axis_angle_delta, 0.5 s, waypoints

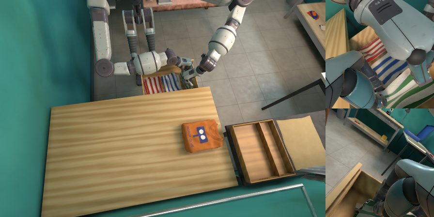R 432 327 768, 0 13 -99, 0 99 13, 0, tips 21 43 154, 30 61 155, 6 61 155. L 542 330 769, 0 14 -99, 0 99 14, 0, tips 21 -41 154, 29 -62 155, 5 -61 155. Base. Camera 1108 -4 1814, -32 8 -94, 16 99 3

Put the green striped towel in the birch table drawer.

right position: 0.0 -4.1 -6.0; rotation: 1.00 0.02 0.00 11.6; thumb: 0.2 1.8 -0.5; index: -0.1 -1.0 -0.4; middle: 0.0 -0.5 -0.3
left position: 0.1 -4.0 -5.9; rotation: 1.00 0.00 0.00 11.7; thumb: 0.2 -1.7 -0.5; index: 0.0 1.1 -0.4; middle: 0.1 0.5 -0.3
